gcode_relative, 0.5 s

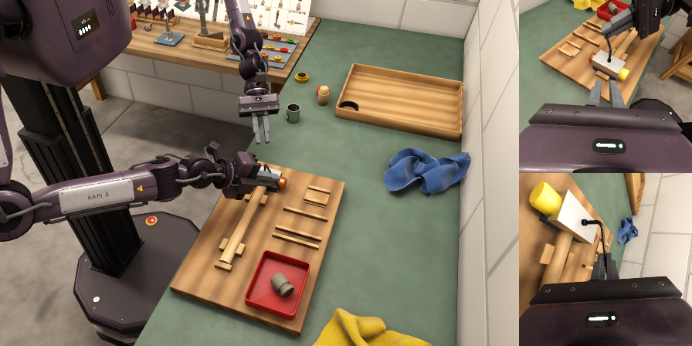R 502 34 107, 66 58 -48, 36 32 88, 4. L 425 170 107, 39 -72 -58, -88 -47 0, 15. Base. Camera 715 -612 825, -25 65 -71, 94 35 -1

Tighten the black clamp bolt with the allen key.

T1 G91 G1 X-19.2 Y-10.5 Z0.3 A0.0 B-0.2 C-19.9 S0.5
